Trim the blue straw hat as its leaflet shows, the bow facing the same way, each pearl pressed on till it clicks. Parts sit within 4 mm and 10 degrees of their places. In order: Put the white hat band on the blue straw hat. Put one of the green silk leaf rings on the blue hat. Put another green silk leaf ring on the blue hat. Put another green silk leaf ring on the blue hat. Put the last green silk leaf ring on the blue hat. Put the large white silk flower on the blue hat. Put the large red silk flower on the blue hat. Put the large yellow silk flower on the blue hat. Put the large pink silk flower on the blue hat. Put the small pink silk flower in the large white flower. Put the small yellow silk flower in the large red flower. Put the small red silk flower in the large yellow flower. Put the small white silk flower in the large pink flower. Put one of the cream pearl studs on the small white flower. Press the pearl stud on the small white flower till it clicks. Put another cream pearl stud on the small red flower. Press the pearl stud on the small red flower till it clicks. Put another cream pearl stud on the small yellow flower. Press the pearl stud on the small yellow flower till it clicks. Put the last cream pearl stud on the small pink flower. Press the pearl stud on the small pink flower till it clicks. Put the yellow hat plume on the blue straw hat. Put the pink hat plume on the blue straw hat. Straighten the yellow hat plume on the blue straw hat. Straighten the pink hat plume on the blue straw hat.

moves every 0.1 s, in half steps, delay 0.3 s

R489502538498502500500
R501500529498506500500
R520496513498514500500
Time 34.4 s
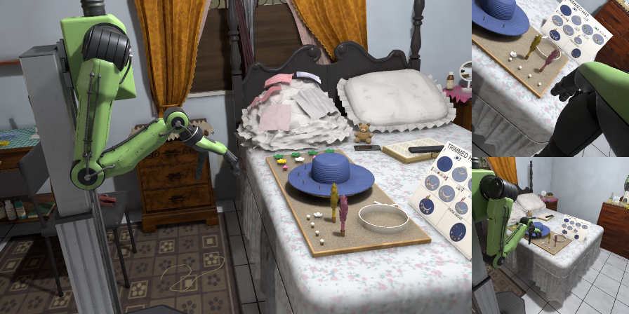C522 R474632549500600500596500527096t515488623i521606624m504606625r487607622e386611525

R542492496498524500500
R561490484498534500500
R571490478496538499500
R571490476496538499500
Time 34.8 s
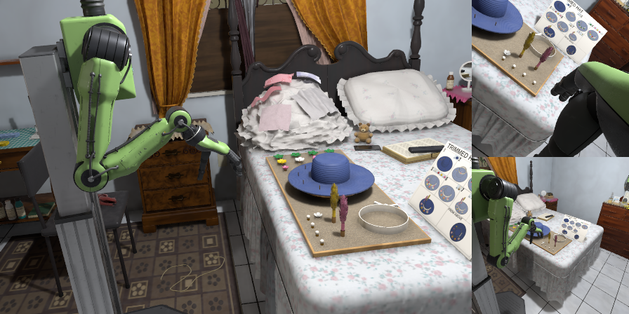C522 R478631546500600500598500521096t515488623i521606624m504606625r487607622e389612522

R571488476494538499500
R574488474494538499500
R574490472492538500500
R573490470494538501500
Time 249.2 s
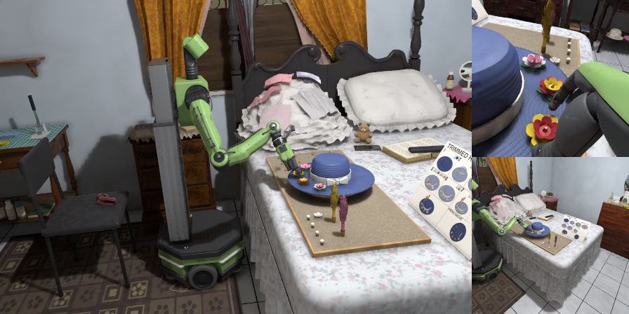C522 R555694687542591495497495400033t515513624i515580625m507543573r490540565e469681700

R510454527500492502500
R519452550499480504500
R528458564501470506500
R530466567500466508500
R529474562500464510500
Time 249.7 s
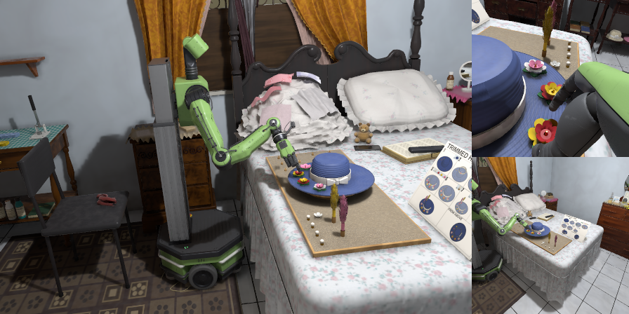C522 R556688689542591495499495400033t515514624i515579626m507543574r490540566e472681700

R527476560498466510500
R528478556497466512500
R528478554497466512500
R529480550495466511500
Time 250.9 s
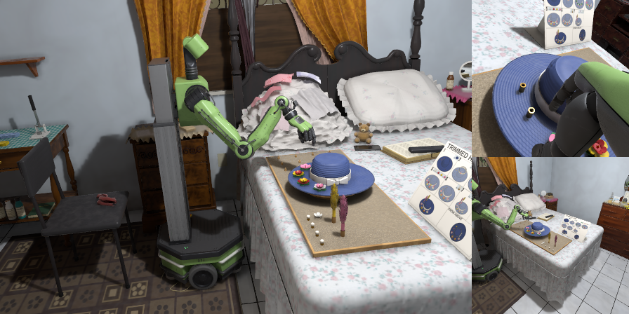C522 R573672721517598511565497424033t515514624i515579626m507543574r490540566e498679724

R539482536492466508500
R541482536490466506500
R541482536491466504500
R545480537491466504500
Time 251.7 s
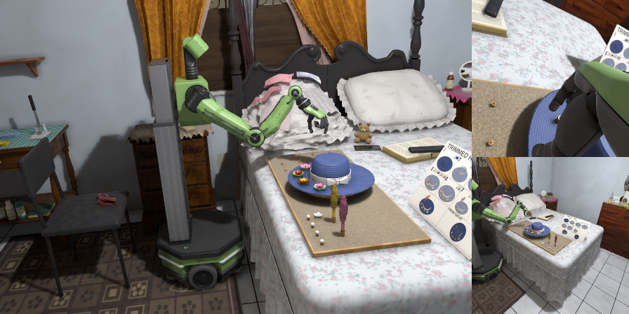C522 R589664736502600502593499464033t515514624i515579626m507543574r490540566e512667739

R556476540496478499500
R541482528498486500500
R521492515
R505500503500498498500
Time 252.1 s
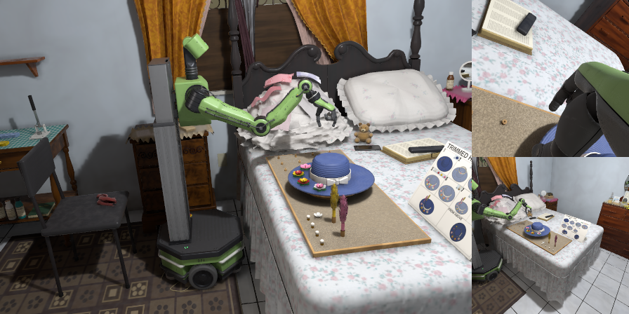C522 R601658744499600496599501486033t515514624i515579626m507543574r490540566e520656746

hold
hold
R500502500 B500500499
B500500494
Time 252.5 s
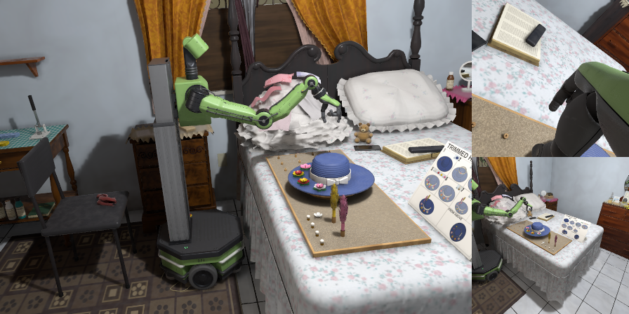C522 R606656748499600495600500493033t515514624i515579626m507543574r490540566e522649749

B499500487
B499500479
R499502498 B498500472
R499502498500500500500 B498500465
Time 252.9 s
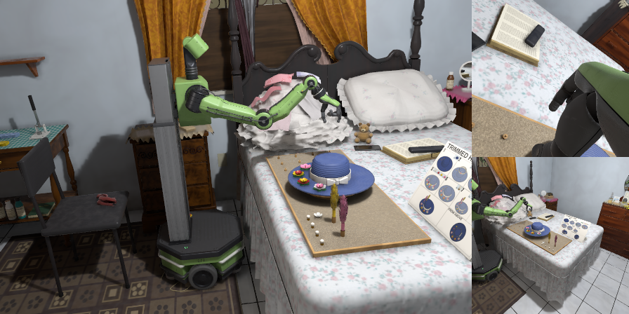C522 R606656747500600495600500492033t515514624i515579626m507543574r490540566e522650748

B497500459
B497500453
R499502498 B496500447
B496500441
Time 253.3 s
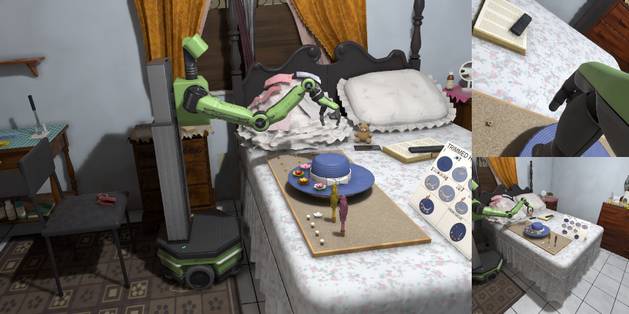C522 R601656733499600495599500485033t515514624i515579626m507543574r490540566e518650741

B496500436
B496500431
B495500426
R499500498 B495500422
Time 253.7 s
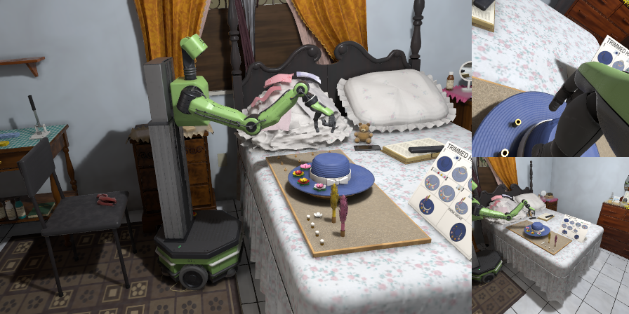C522 R589656707499600495596500471033t515514624i515579626m507543574r490540566e507650727

R497500497 B495500419
B495500415
B494500413
B494500411
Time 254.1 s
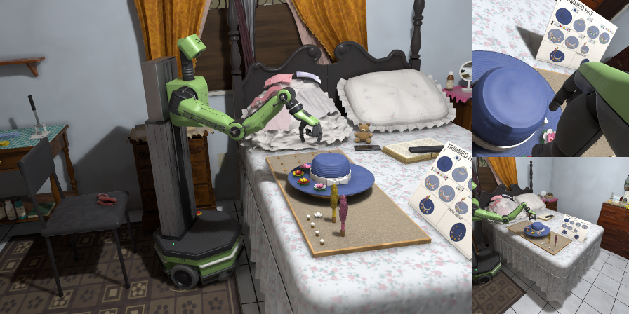C522 R565656675498600496588500452033t515514624i515579626m507543574r490540566e490650711

B494500410
B494501409
R498502500500500500500 B494501408
B494501409
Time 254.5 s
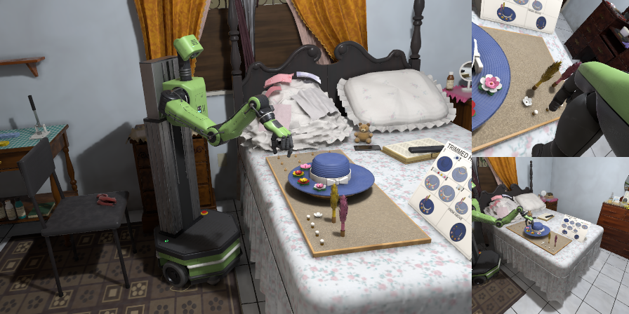C522 R530656644497600497573500432033t515514624i515579626m507543574r490540566e465650697

B494501410
B494501413
B495501414
B495500417
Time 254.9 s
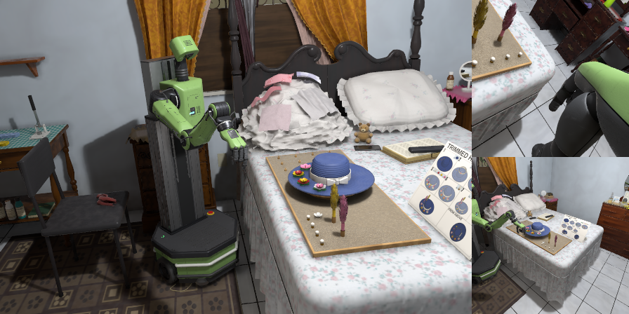C522 R485656621496600497553500415033t515514624i515579626m507543574r490540566e436650689

R500502500 B495500420
B495500424
B495500429
R502502500 B496500434
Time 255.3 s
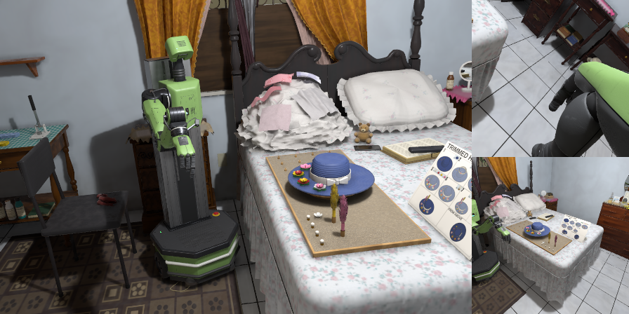C522 R438656611495600499531500405033t515514624i515579626m507543574r490540566e408650689

B496500439
B496500444
B496500450
B497500456
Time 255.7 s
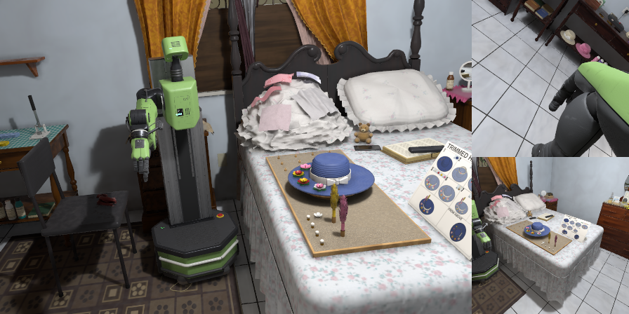C522 R399656612495600500511500401033t515514624i515579626m507543574r490540566e384650694

R500502500 B498500463
B498500470
B498500477
R502502500 B499500483
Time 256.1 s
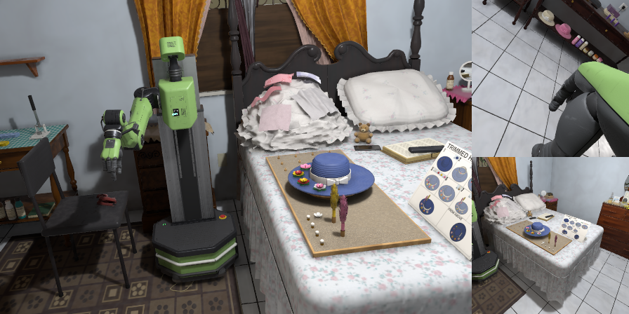C522 R371656617495600500497500400033t515514624i515579626m507543574r490540566e369650700

B500500490
R502502499 B502500497
B510500501
R500502500 B523500503
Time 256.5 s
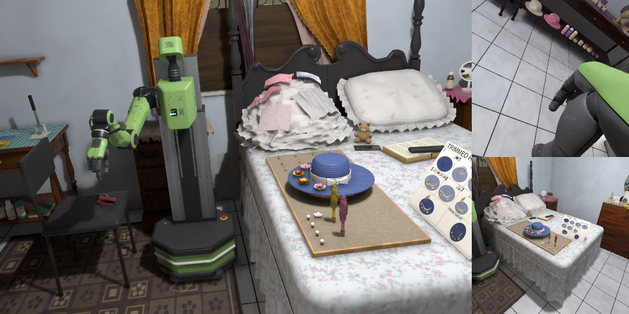C522 R358656621495600500489500401033t515514624i515579626m507543574r490540566e361650704

B537500504
B548500505
B557501506
B563501506
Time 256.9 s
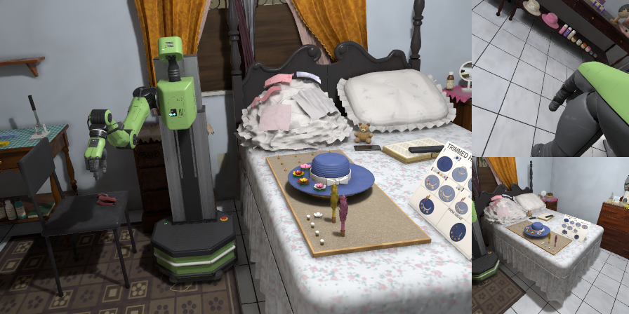C522 R357655618496600500489499401033t515514624i515579626m507543574r490540566e361650701

B567501505
B569500504
B566501505
B561501505
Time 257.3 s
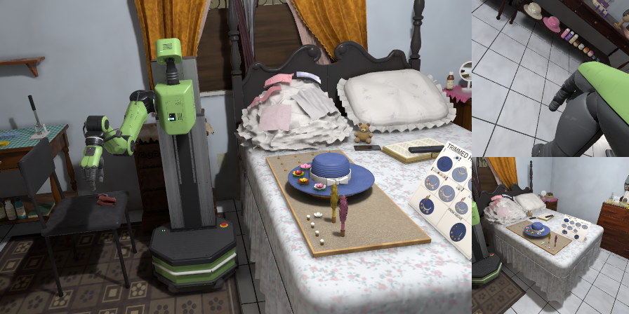C522 R361656594496600500491500400033t515514624i515579626m507543574r490540566e364650678

B553500503
B543500501
B531500502
B518500502
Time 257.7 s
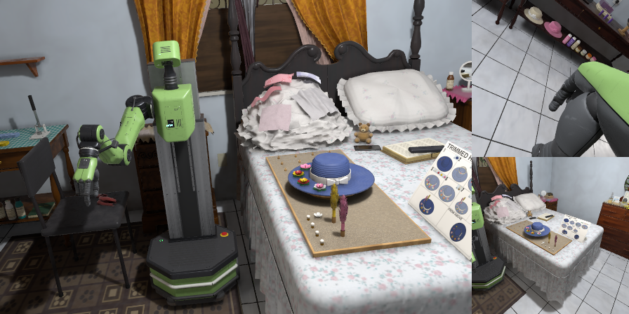C522 R366656566496600501492500400033t515514624i515579626m507543574r490540566e367650650

B506500501
B501500505
B500500512
B501500520
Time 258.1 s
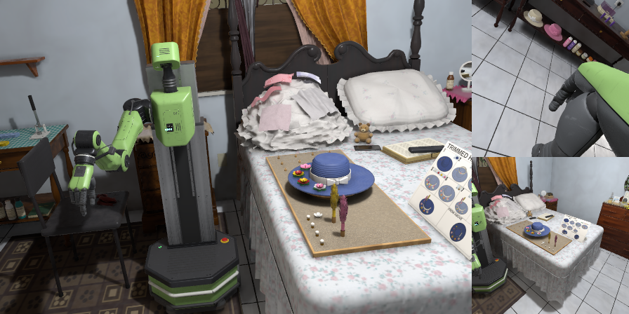C522 R367656552495600501492500400033t515514624i515579626m507543574r490540566e368650636

R503506497 B501500527
B502500534
R502500500500500500500 B502500540
B503500547
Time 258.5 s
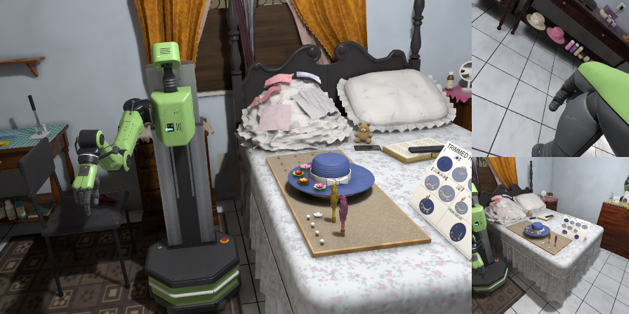C522 R373656551496600500495500400033t515514624i515579626m507543574r490540566e371650635

B503500553
R502502500 B504500558
B504500563
B504500568
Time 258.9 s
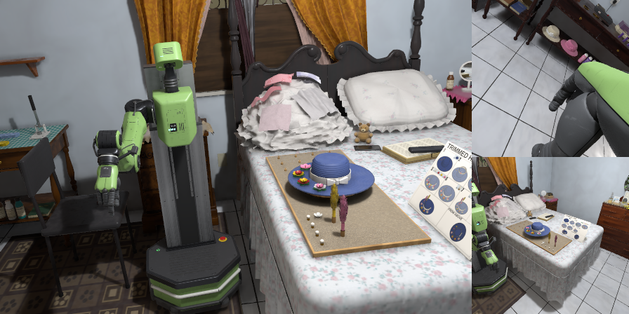C522 R394656546496600500506500400033t515514624i515579626m507543574r490540566e383650630

B504500573
B505501577
B505501581
R502502500 B505501583
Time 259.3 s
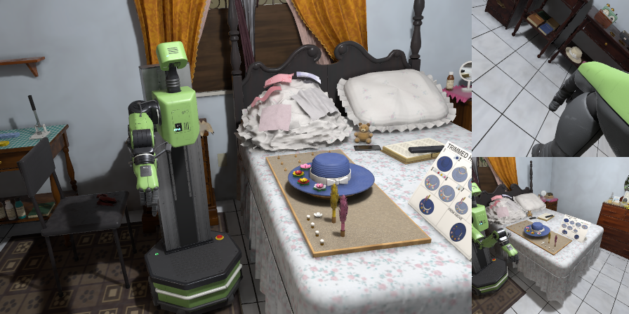C522 R428656544496600499524500403033t515514624i515579626m507543574r490540566e403650624

B505501585
B506501587
B506501590
B505501590
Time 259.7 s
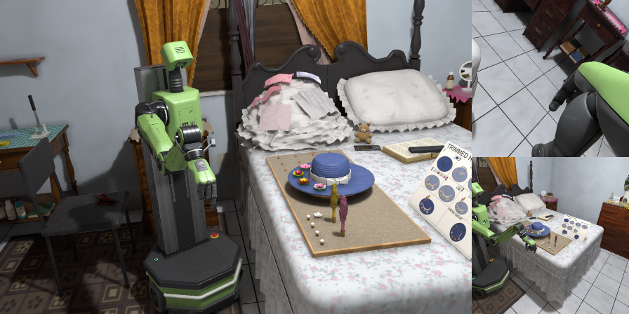C522 R472656550496600498545500411033t515514624i515579626m507543574r490540566e429650622

B505501591
B505501590
B506501588
B505501588
